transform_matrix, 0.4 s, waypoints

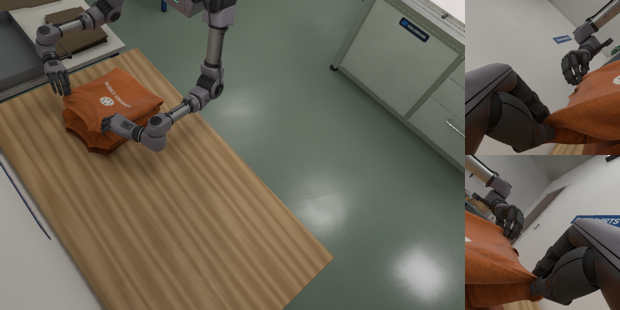R 511 -122 154, 32 67 -67, 16 66 74, 0, tips 15 37 125, 21 52 126, 5 51 127, -11 47 121, -28 48 110. L 510 118 155, 32 -67 -67, -16 66 -73, 0, tips 15 -37 125, 21 -51 126, 5 -51 126, -11 -47 121, -28 -48 110. Base. Camera 977 895 1362, -50 -24 -84, -63 76 16
right matrix: -0.933 0.159 0.322 0.511 0.343 0.659 0.670 -0.122 -0.105 0.735 -0.669 0.154; gripper: 0.000; thumb: 0.015 0.037 0.125; index: 0.021 0.052 0.126; middle: 0.005 0.051 0.127; ring: -0.011 0.047 0.121; little: -0.028 0.048 0.110
left matrix: -0.933 -0.155 0.325 0.510 -0.343 0.661 -0.668 0.118 -0.111 -0.734 -0.670 0.155; gripper: 0.000; thumb: 0.015 -0.037 0.125; index: 0.021 -0.051 0.126; middle: 0.005 -0.051 0.126; ring: -0.011 -0.047 0.121; little: -0.028 -0.048 0.110
base: 0.000 0.000 0.000

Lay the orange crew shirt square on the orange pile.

right matrix: -0.935 0.167 0.312 0.513 0.340 0.662 0.668 -0.121 -0.095 0.731 -0.676 0.152; gripper: 0.001; thumb: 0.019 0.070 0.110; index: 0.019 0.033 0.117; middle: 0.005 0.038 0.121; ring: -0.010 0.047 0.121; little: -0.029 0.049 0.110
left matrix: -0.934 -0.164 0.317 0.513 -0.342 0.666 -0.663 0.119 -0.102 -0.728 -0.678 0.153; thumb: 0.019 -0.068 0.110; index: 0.019 -0.034 0.118; middle: 0.005 -0.041 0.121; ring: -0.010 -0.047 0.121; little: -0.029 -0.049 0.110
